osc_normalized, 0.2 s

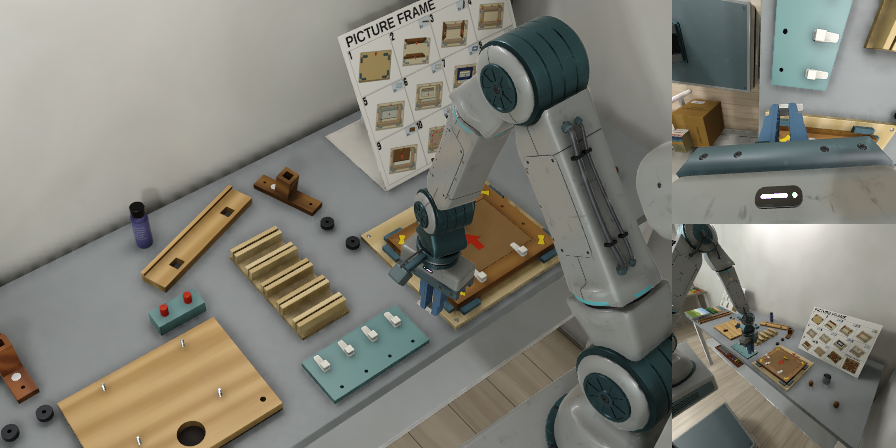R 422 -8 67, 0 0 -100, 97 23 0, 11. Base. Camera -223 643 1224, 55 -40 -73, -58 -81 0

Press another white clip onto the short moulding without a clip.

[0.061, -0.242, 0.028, 0.004, 0.000, 0.309, 0.99, 0.000, 0.000, 0.000]
